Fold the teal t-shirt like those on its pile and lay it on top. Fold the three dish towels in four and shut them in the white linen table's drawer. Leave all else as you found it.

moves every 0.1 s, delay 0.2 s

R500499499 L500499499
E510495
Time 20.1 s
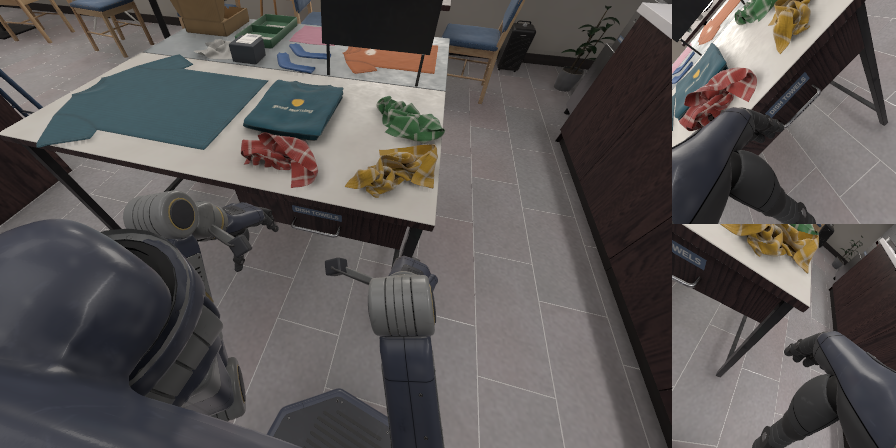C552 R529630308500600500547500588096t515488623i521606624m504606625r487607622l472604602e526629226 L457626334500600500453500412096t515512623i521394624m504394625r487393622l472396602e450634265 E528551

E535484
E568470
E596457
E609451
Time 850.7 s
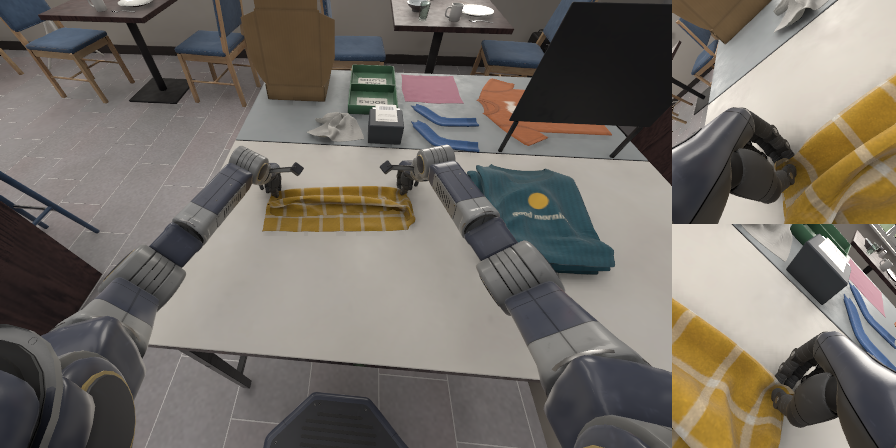C553 R550654402500600501496499600006t516540622i521559625m504562625r488558622l472560609e570599299 L454654398500600501503501400004t516460622i521443624m504439625r488443622l472441609e422604299 E505552

Lt500505502r500501500
Rt500496501 Ll500501500
Lr500501500
Lm500501501l500501500
hold
Ri500501500
Lt500502501i500501500r500501500l500501500
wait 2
Rt499496501r500501500
Rm500501500r500503500l500503500 Lt500504501i500499500r500497500l500497500
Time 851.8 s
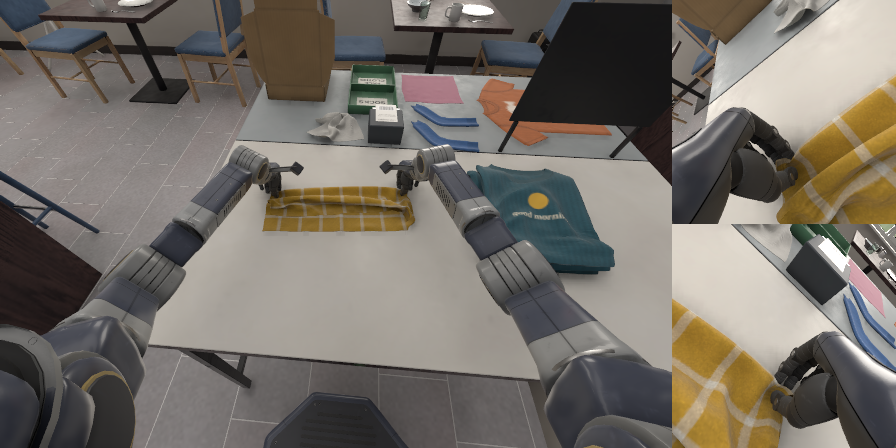C553 R550654402500600501496499600008t516538623i521561625m504561625r488556622l472558609e570599299 L454654399500600501503501400006t515462624i521442625m504440625r488446622l472444609e422604300 E505552

Rt499494501i500501500r500505500l500505500 Lt500506501i500497500m500499500r500493500l500493500
Rr500505500l501506500 Li500496500r500492500
Rt500494501r500504500 Lt499507501l500494500
Rt500494502 Lm500499500
Rt500499501i500499500r500495500l500495500 Lt499504501i500501500m500501500r500501500l500500499
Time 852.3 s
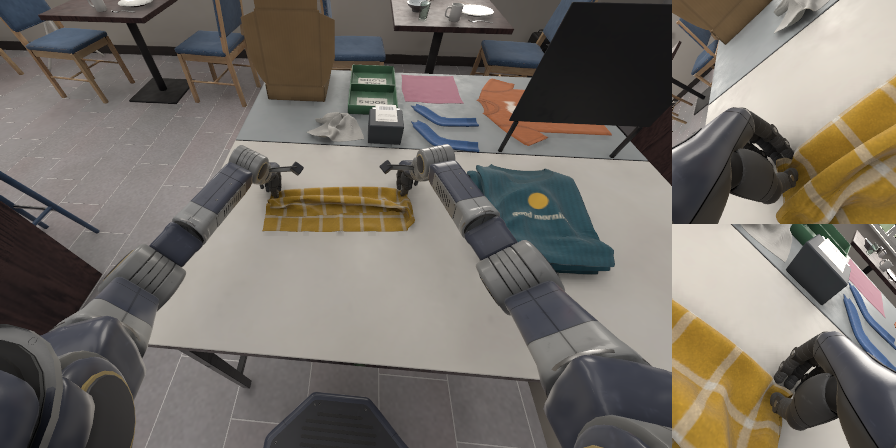C553 R550654402500600501496499600012t515535623i521562625m504562625r488561622l472563609e570599299 L454654399500600501503501400010t515464624i521439625m504439625r488439622l472438609e422604300 E505552

R500502498t501508498i500495498m500497499r500495500 Ll500501500
Rt500499501i500498500m500498500r500499500l500499500 Lt500503501
Rt500503499i500498500m500499500r500498500l500498500 Lt500504501
Rt501509497i500496499m500498499
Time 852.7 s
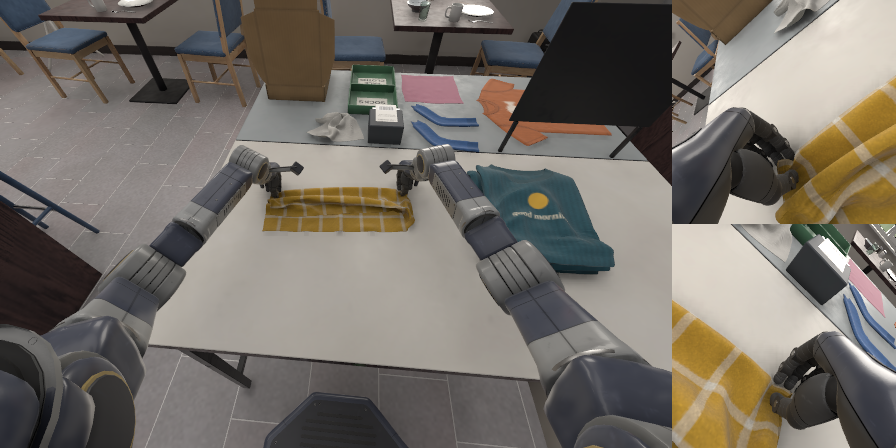C553 R550654402500600501496499600007t515537623i521559624m504561625r488558622l473560609e570599299 L454654399500600501503501400011t515466624i521440625m504439625r488439622l472437609e422604300 E505552

Rt502515494i500492497m500496498r500497500l500497500
Rt502515494i499492497m500495498 Lt501500500i500502499m500501499r500505500l500506500
Ri499492497 Lt501491497i500506498m500503498r500506500
Rt501510496 Lt502483494i500509497m500505498
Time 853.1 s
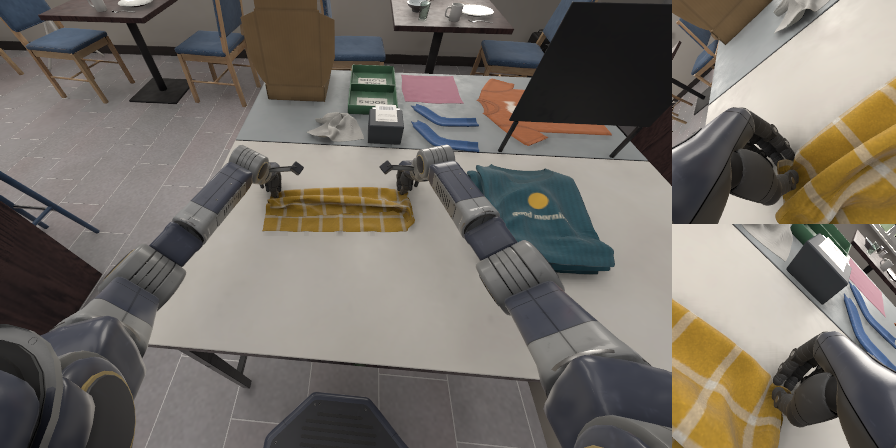C553 R550654402500600501496499600000t516544621i521557624m504558624r488556622l472558609e570599299 L454654399500600501503501400011t515466624i521440625m504440625r488440622l472437609e422604300 E505552

Rr500499500 Lt502481493i499509497m500505498
Ri500492497l500499500 L500500499500500500500t501487495
Rt502510496m500498499 L500500499l500501500
Ri500491497r500499500 Lt502488495i500508497m500503499r500501500
Rt502510496 Lt502487495l500501500
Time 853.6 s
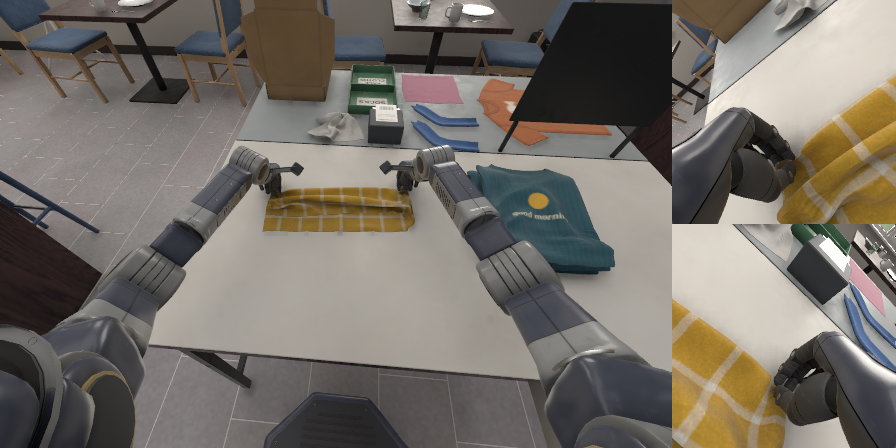C553 R550654402500600501496499600000t515545621i521557624m504557623r488555622l472557609e570599299 L454654398500600500503500400000t515458622i520444624m504443624r488445622l472443609e422604299 E505552

Lm500504499l500501500
Rm500497500l500499500 Lr500501500
Li499509497l500501500
Rt502511496 Lt501487495m501504499r500501500
Ri499491497r500499500
Rl500499500 Li500510497r500501500l500501500
Rt502511495i499490497m501497499 Lt502486494m500504498
R500498498t502512495r500499500 L500498499r500501500
R500494497501500500500m500496499l500499500 L501494498501500500500i499510496m500504498r500501500l500501500e497497501
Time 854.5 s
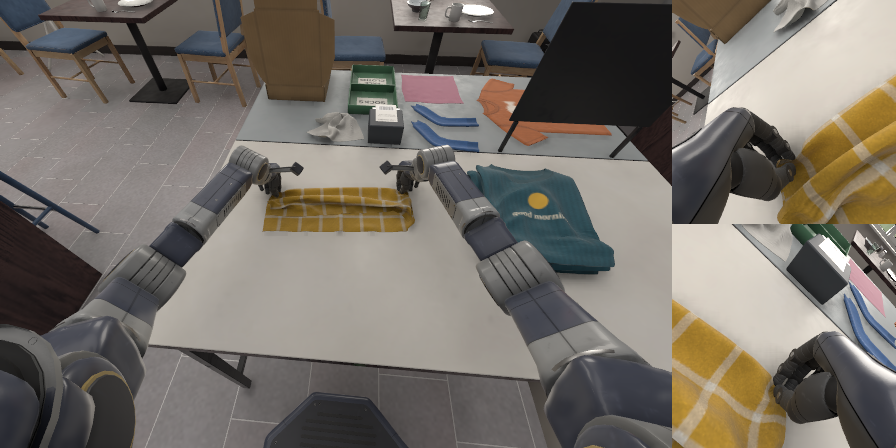C553 R550654402500600501496499600000t515545621i521557625m504556624r488553622l472555609e570599299 L454654398500600500503500400000t516457622i521444625m504444624r488448622l472446609e422604300 E505552

R500488496502500500500i499490496r500499500e508500497 L501488497502500500500
R500482495503500500500i499489496r500499500 L501481495503500500500
R500479493504500500500l500499500 L501479493504500500500
R500480492503500500500m501496498r500499500 L501479492503501500500
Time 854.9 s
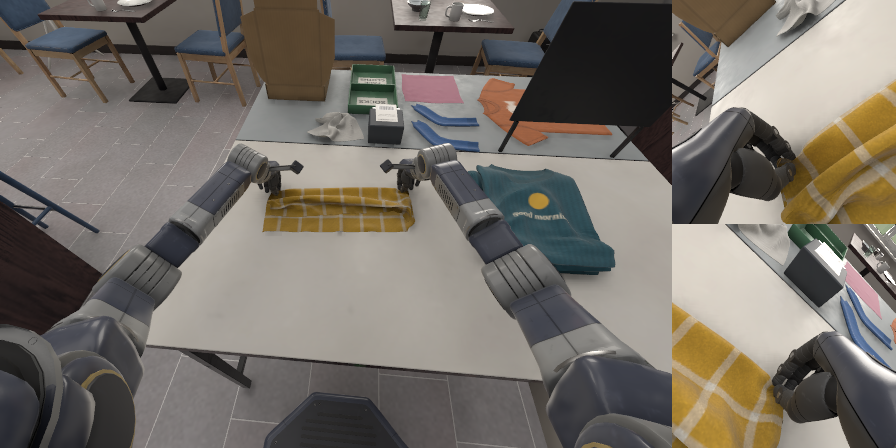C553 R550651401500600503496497600000t515545621i522556625m504555624r488553622l472554609e572600297 L454651397500600502504502400000t516457622i521444625m504445624r488449622l472447609e421604299 E505552

R500481491502499500500t502513494 L501480491502501500500
R500481490502499500500 L501481490502501500500
R500482488502499500500 L501482488502501500500
R500482486502499500500 L501482486502501500500
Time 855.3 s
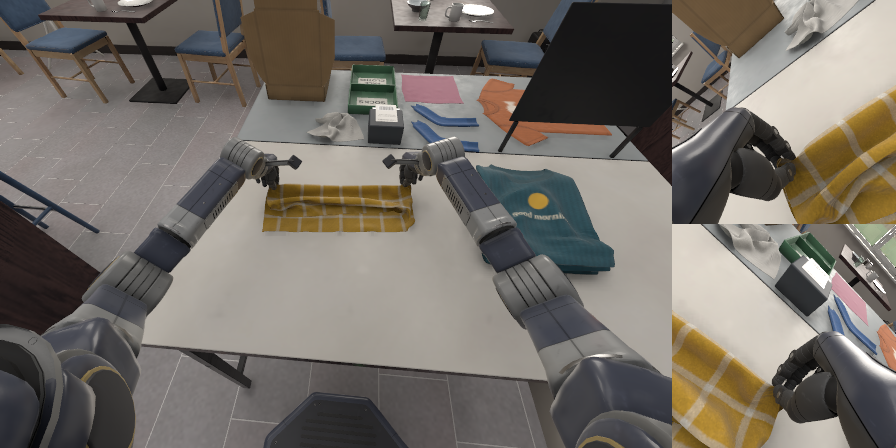C553 R550644398500600507496493600000t516545622i522556625m504555624r488552622l472553609e577602294 L454643395499600506503506400000t516457622i521444625m504445624r488449622l472447609e418604296 E505552

R500482486502499500500 L500482485502501500500
R500483485502499500500 L501483485502502500500e491500494
R501483485502499500500 L501483485502502500500
R501483485502499500500 L500483485502501500500
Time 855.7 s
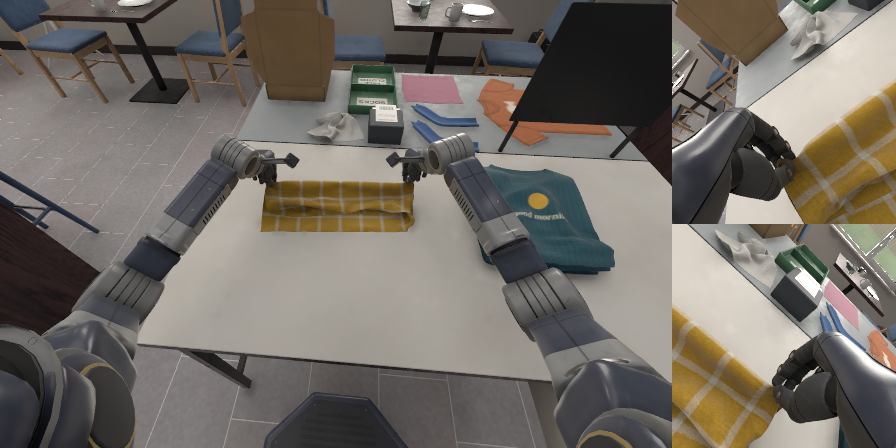C553 R550635392500599511494489599000t516545622i522556625m505555624r488551622l472553609e580605291 L455634389500599510501510401000t516457622i521444625m504445624r488449622l472447609e415606293 E505552

R500483485502499501500e508501494 L501483485502501500500
R500483486 L501483485
R501483486501500500500 L501483485501501500500
R500484486 L500484485501501500500
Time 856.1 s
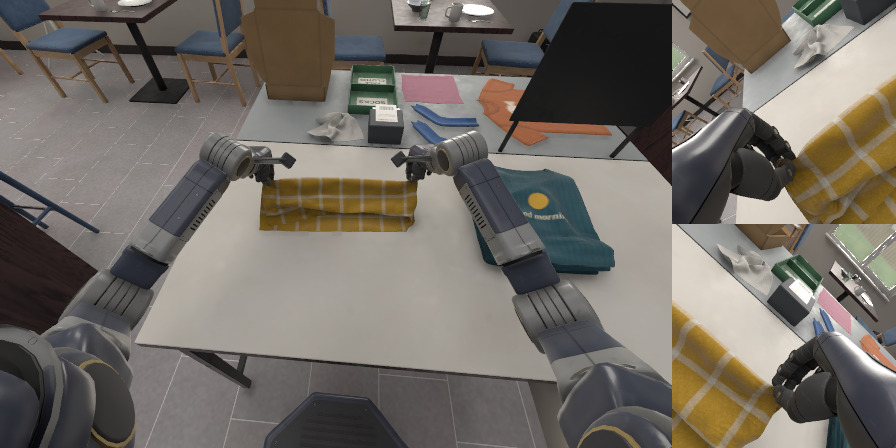C553 R550627386499599514493486599000t516545622i522556625m505555624r488551622l472553609e584607287 L455627383500599514499514401000t516457622i521444625m504445624r488449622l472447609e411607290 E505552

R501484485500499500500 L501484485
R501484485500499500500 L501483485500501500500
R501484485 L501483485501501500500
R500484484501500500500 L500484485501501500500e494496499
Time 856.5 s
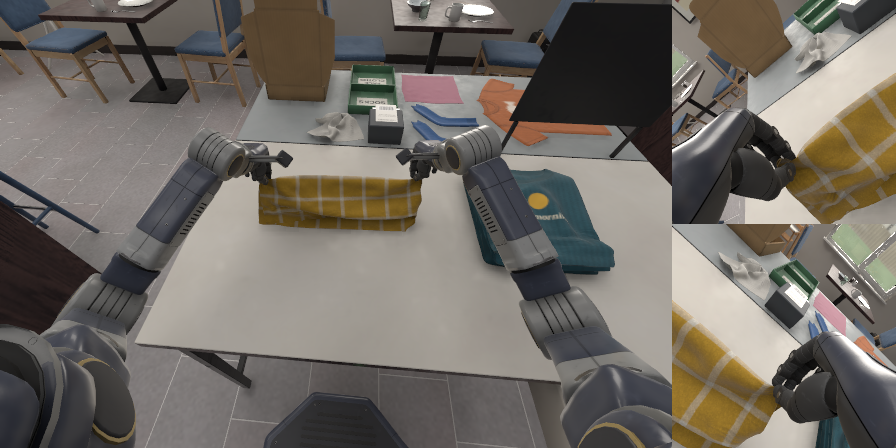C553 R550621381499599515492485599000t516545622i522556625m505555624r488551622l472553609e586607285 L455621378500599515498515401000t516457622i521444625m504445624r488449622l472447609e410607288 E505552

R500484484 L500484485
R501484484501499500500 L500484484500501500500
R501484484 L501484484501501500500
R500485484 L501485484501501500500
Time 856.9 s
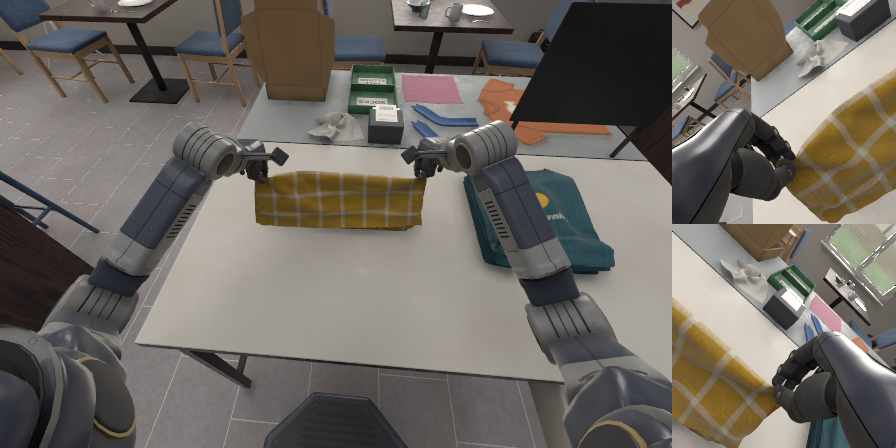C553 R550613374499599516492484598000t516545622i522556625m505555624r488551622l472553609e588608283 L456613371500599516497516401000t516457622i521444625m504445624r488449622l472447609e407606287 E505552

R501486485 L500486485
R501489488 L500489488
R500493492501500500500 L501493492
L501497496
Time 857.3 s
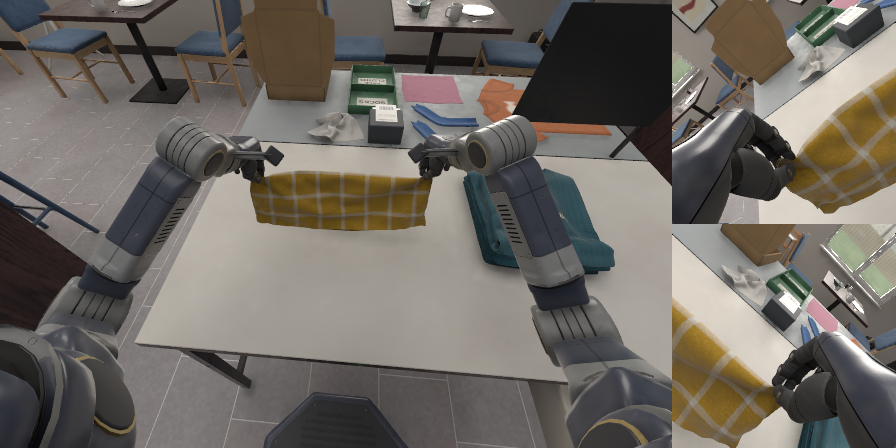C553 R551607368499599517491483598000t516545622i522556625m505555624r488551622l472553609e589608282 L456607364501599517495517402000t516457622i521444625m504445624r488449622l472447609e406605286 E505552

hold
R500499499
hold
hold
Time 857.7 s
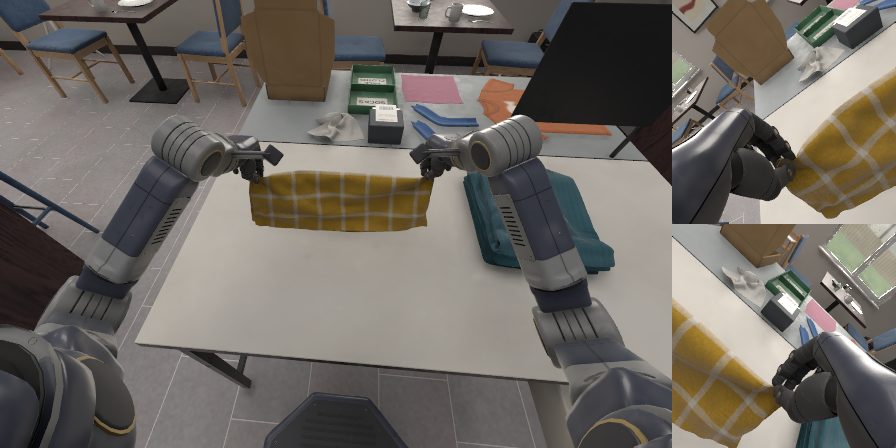C553 R551606367499598518491482598000t516545622i522556625m505555624r488551622l472553609e590608281 L456606363501599517495517402000t516457622i521444625m504445624r488449622l472447609e406605286 E505552

hold
hold
hold
hold
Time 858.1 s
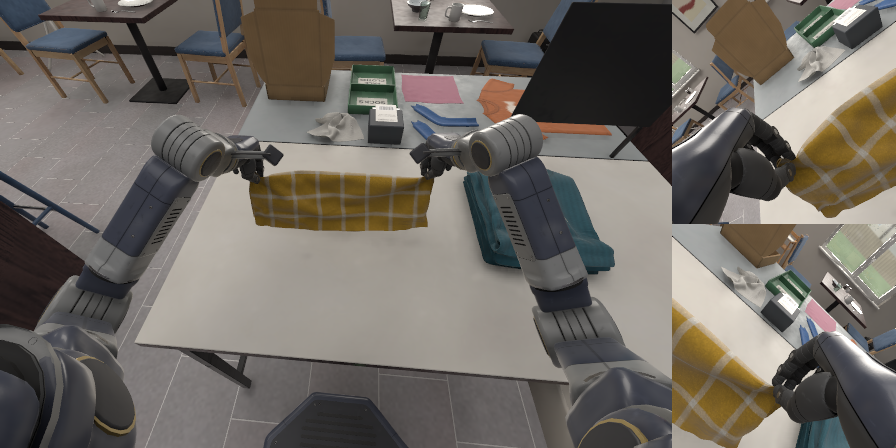C553 R551606367499598518491482598000t516545622i522556625m505555624r488551622l472553609e590608281 L456606363501599517495517402000t516457622i521444625m504445624r488449622l472447609e406605286 E505552

hold
hold
hold
hold
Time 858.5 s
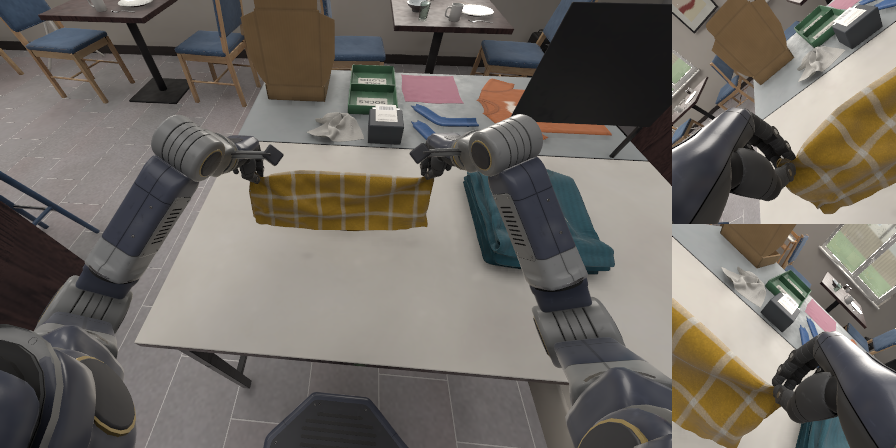C553 R551606367499598518491482598000t516545622i522556625m505555624r488551622l472553609e590608281 L456606363501599517495517401000t516457622i521444625m504445624r488449622l472447609e406605286 E505552

hold
hold
hold
hold
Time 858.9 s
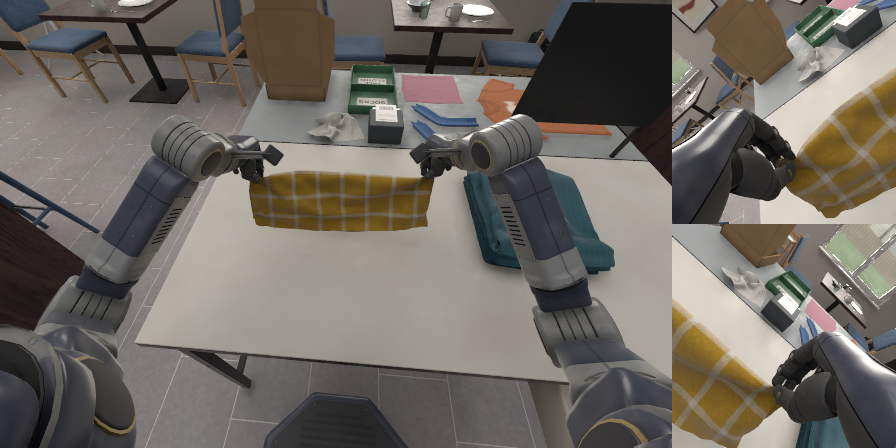C553 R551606367499598518491482598000t516545622i522556625m505555624r488551622l472553609e590608281 L456606363501599517495517401000t516457622i521444625m504445624r488449622l472447609e406605286 E505552

hold
hold
hold
hold
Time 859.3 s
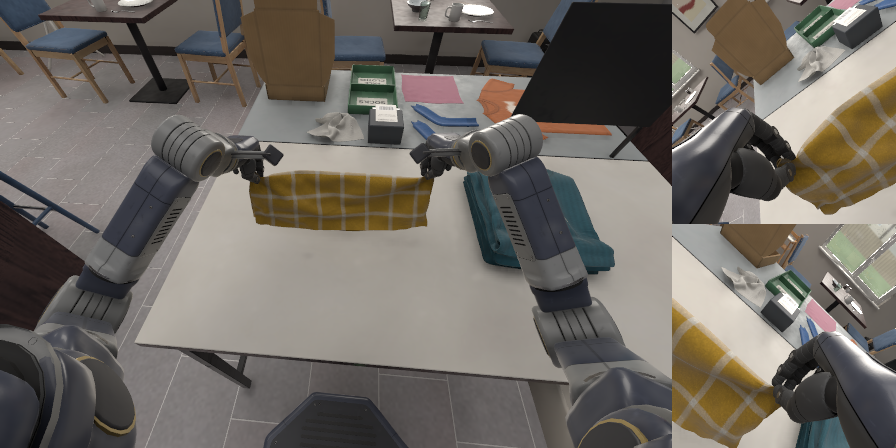C553 R551606367499598518491482598000t516545622i522556625m505555624r488551622l472553609e590608281 L456606363501599517495517401000t516457622i521444625m504445624r488449622l472447609e406605286 E505552

hold
hold
hold
hold
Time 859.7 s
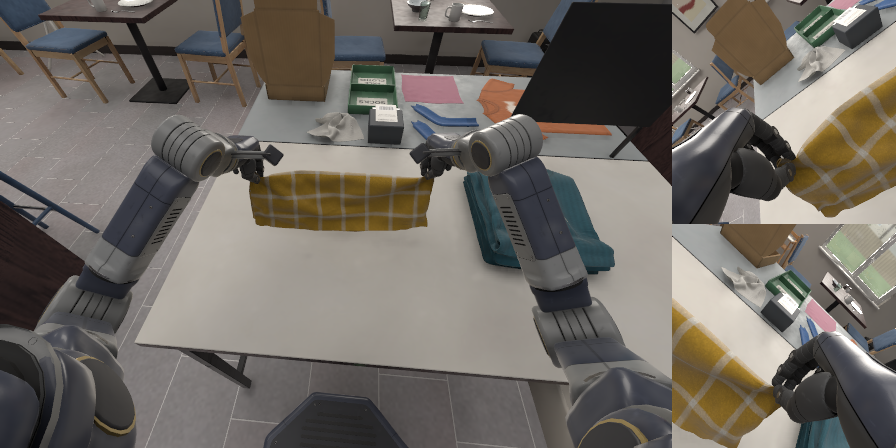C553 R551606367499598518491482598000t516545622i522556625m505555624r488551622l472553609e590608281 L456606363501599517495517401000t516457622i521444625m504445624r488449622l472447609e406605286 E505552

hold
hold
hold
R500503494 L500502494
R501506489 L500506489
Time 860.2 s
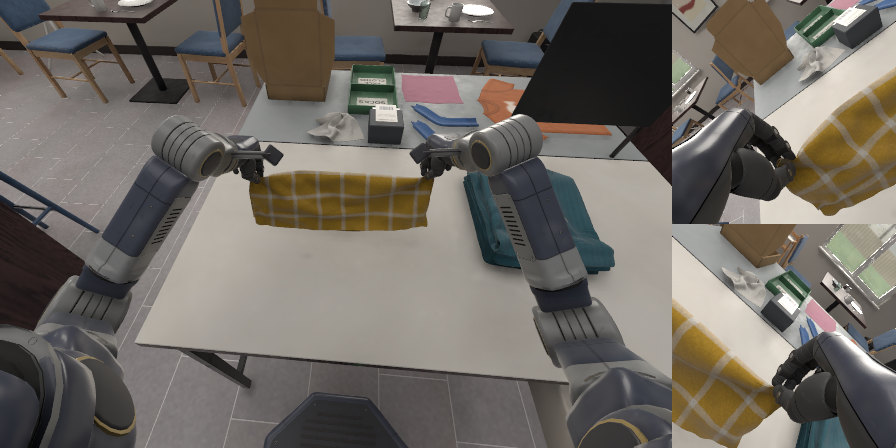C553 R551606367499598518491482598000t516545622i522556625m505555624r488551622l472553609e590608281 L456606363501599517495517401000t516457622i521444625m504445624r488449622l472447609e406605286 E505552

R501510486e502508488 L500510486
R502513486 L499512486
R502514490 L499513490e499509486
R501514495 L500514495
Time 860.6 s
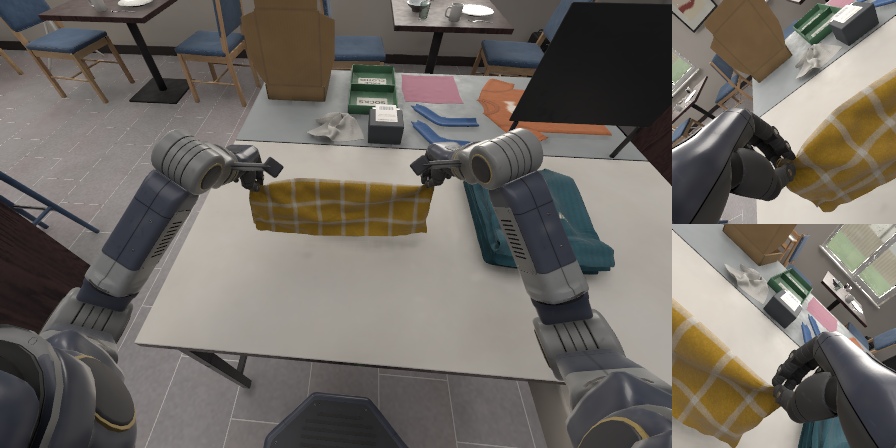C553 R551610362499598518491482598000t516545622i522556625m505555624r488551622l472553609e590611278 L456609359501599517495517402000t516457622i521444625m504445624r488449622l472447609e406608283 E505552

R500514502 L500515503
R500514509 L499515509
R500514513 L499514512
R500513514 L500513514
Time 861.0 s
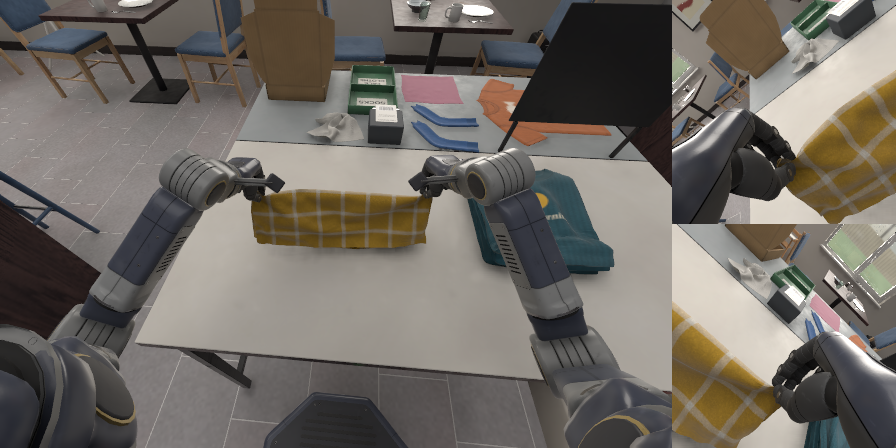C553 R551616362499598518491482598000t516545622i522556625m505555624r488551622l472553609e589615273 L456616359500599517495517402000t516457622i521444625m504445624r488449622l472447609e406612278 E505552

R500512513 L500512514501500500500
R500512513 L499512512
R500512513 L499512512501500500500
R500512513501500500500 L500512512
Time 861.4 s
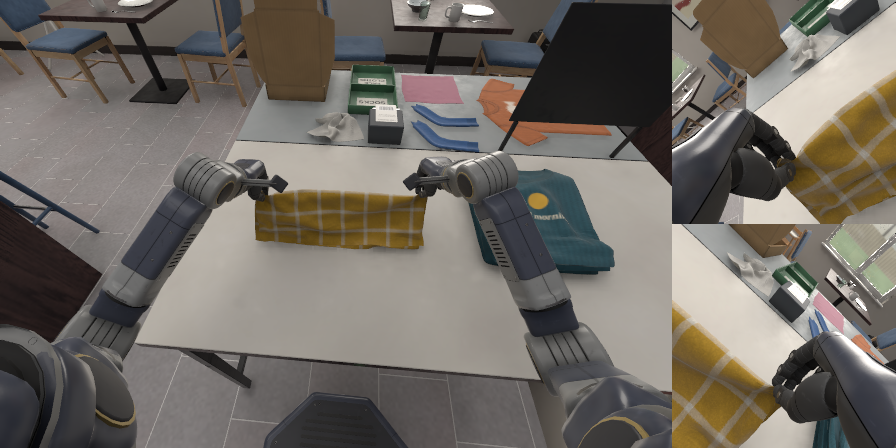C553 R551622367499598517491483598000t516545622i522556625m505555624r488551622l472553609e588615274 L455621364501599517495517402000t516457622i521444625m504445624r488449622l472447609e408613278 E505552

R499512513 L500512513501500500500
R499512512502500500500 L500512513502500500500e500499503
R500511513 L499512513e500499503
R500512513 L499511513
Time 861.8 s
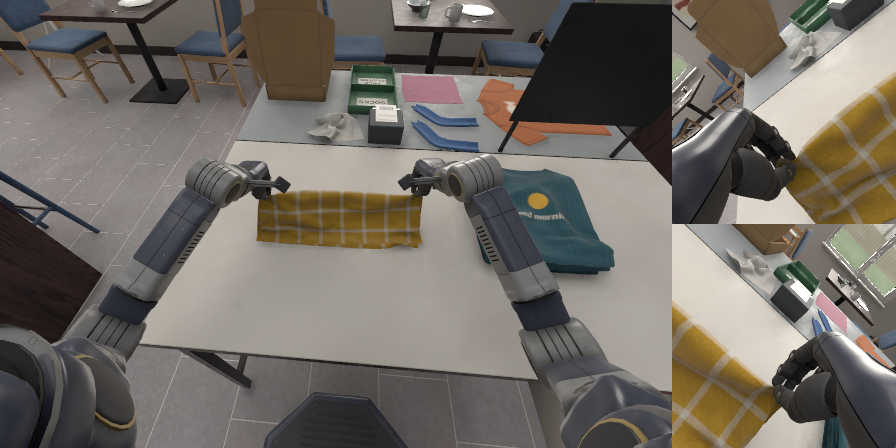C553 R551628375499598518491482598000t516545622i522556625m505555624r488551622l472553609e586615275 L455628371501598518495518402000t516457622i521444625m504445624r488449622l472447609e409614278 E505552

R500511513501500501500 L500511513501500500500
R500511513 L500512513
R499511513501500500500 L499512513501500500500
R499512513 L499511513
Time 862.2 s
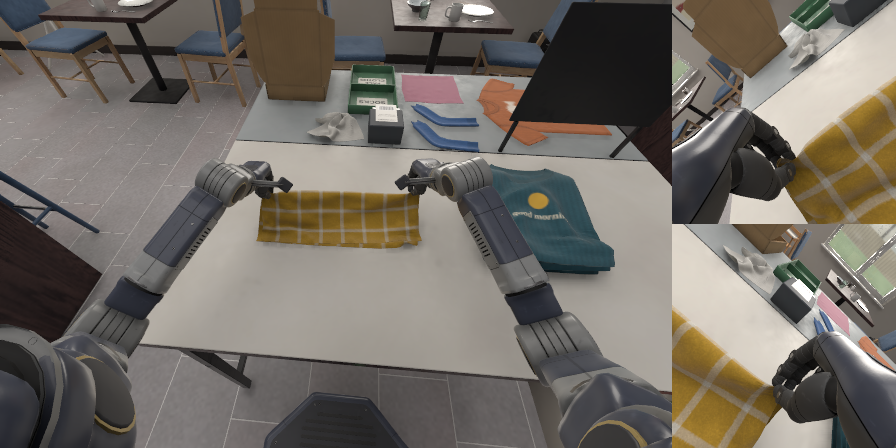C553 R551634381498598519491481598000t516545622i522556625m505555624r488551622l472553609e585614277 L455633377500598519495519402000t516457622i521444625m504445624r488449622l472447609e410613280 E505552

R500512513502500500500 L500511513502500500500
R500511513502501500500 L500511513502499500500
R500511513 L500511513
R500511513501501500500e498493510 L499511514501499500500
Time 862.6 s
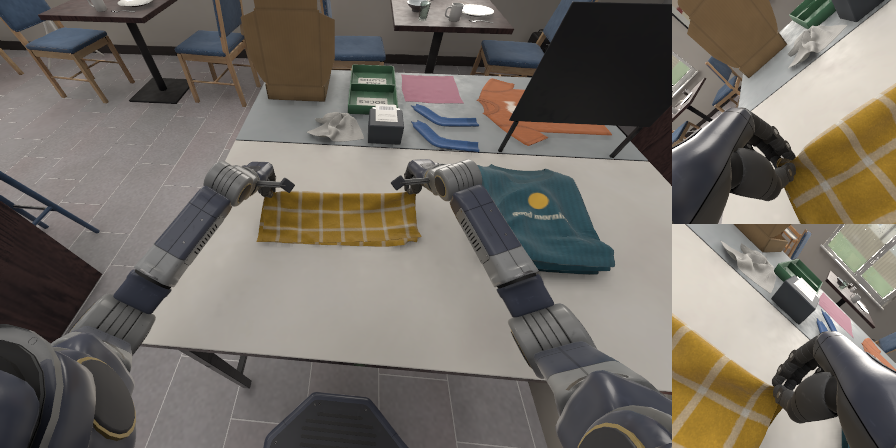C553 R551639387498598521491479597000t516545622i522556625m505555624r488551622l472553609e583613280 L455639384500598521495521402000t516457622i521444625m504445624r488449622l472447609e412613282 E505552

R500511514 L499511514501499500500
R499511514501501500500 L500511513501498500500
R499510513 L500511513
R500511513502501500500 L499510514502499500500
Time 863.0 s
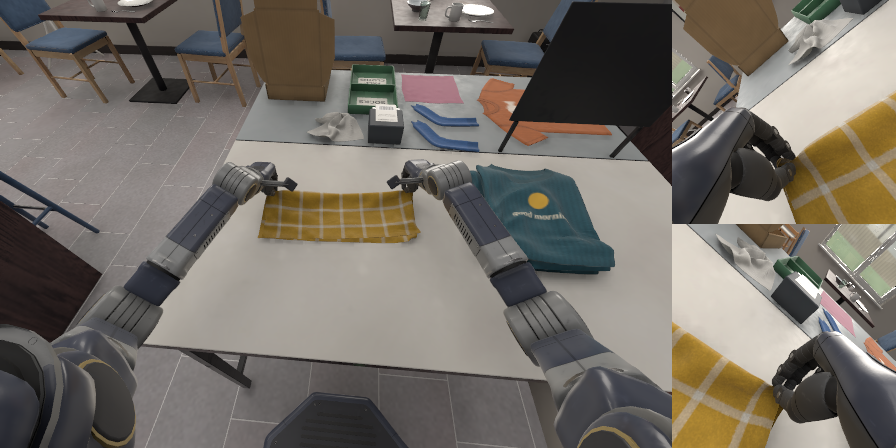C553 R550644394499598522493478597000t516545622i522556625m505555624r488551622l472553609e582611284 L454644390500598521497521402000t516457622i521444625m504445624r488449622l472447609e414612285 E505552

R500510514 L499510514502499500500
R500510513501501500500 L500510513501499500500e505494510
R500508510 L500508510501499500500e504494509
R500505507 L500506507501499500500
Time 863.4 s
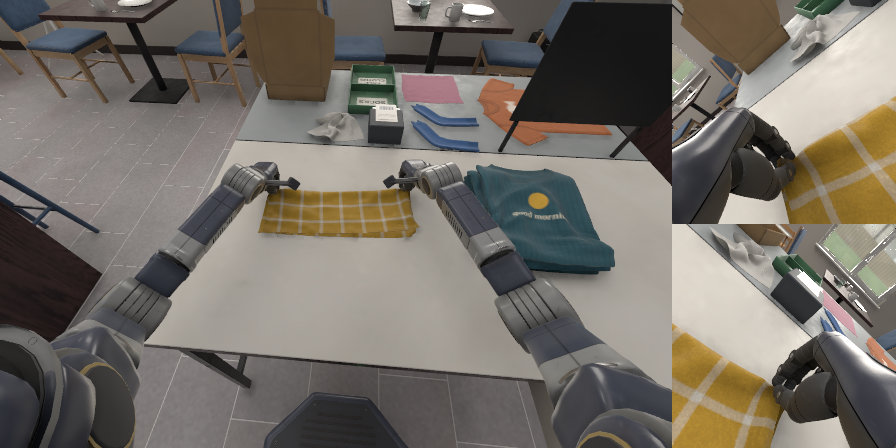C553 R550650400499597523494477597000t516545622i522556625m505555624r488551622l472553609e578609288 L454649397500597523499523403000t516457622i521444625m504445624r488449622l472447609e417611289 E505552

R500502503
R500500500501500500500
hold
R500499498 L500499499
